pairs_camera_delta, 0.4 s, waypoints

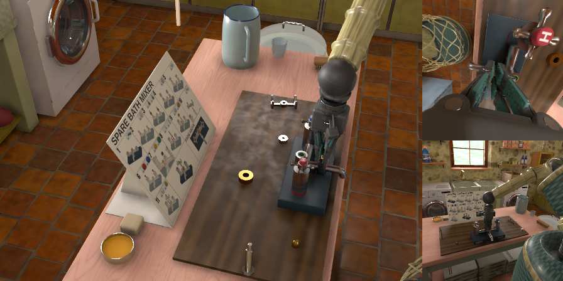R 291 30 1396, 0 75 66, -92 -26 30, 6. Base. Camera 1925, 0 -76 -65

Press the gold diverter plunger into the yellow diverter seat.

position x=+0 y=+8 z=+7 rotation rx=-0.2 ry=+0.0 rz=+0.0 grip=-6 | base forward=+0 left=+0 turn_left=+0.0
